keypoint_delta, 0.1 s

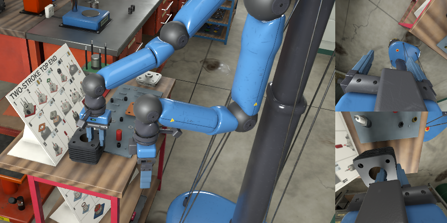R -173 864 1010, 1 100 0, 99 -1 -16, 31. L -4 789 799, 0 100 0, -13 0 99, 94. Base. Camera 1775, 5 58 81, 100 -8 0

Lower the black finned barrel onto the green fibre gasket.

R501493500526500494466502504 L501496501 B500500500
